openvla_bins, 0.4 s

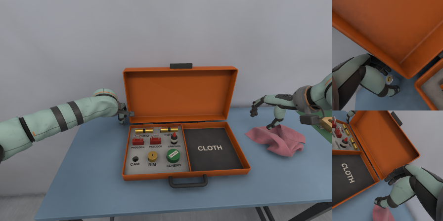R 293 28 476, -5 72 70, -43 -64 63, 44, tips 12 11 105, 18 67 105, 3 68 105. L -187 39 678, -1 73 68, 6 68 -73, 38, tips 13 -14 104, 18 -64 105, 3 -65 106. Base. Camera 493, 1 -77 -64

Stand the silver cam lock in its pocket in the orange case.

128 128 128 128 128 128 139 128 128 128 128 128 128 128 128 128 128 128 128 128 128 128 82 128 123 129 128 134 128 128 134 128 128 128 128
